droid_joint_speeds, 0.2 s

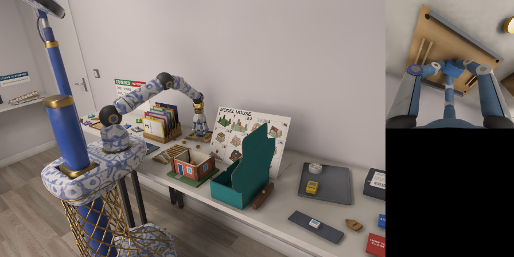R joints 18 65 22 67 -25 53 -87, 641 -69 829, -1 0 -100, -8 100 0, 25, tips 0 -19 146, 19 11 146, -18 9 146. Torso joints 581. Base. Camera -579 -1165 1548, 67 64 -38, 66 -75 -10

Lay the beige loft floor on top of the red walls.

[0.02, -0.15, 0.03, 0.03, 0.04, 0.12, -0.02, 0.93, 0.000, 0.000, 0.000, -0.006, -0.004, -0.004, 0.000, 0.000, 0.000, 0.000, 0.000, 0.000, 0.00]
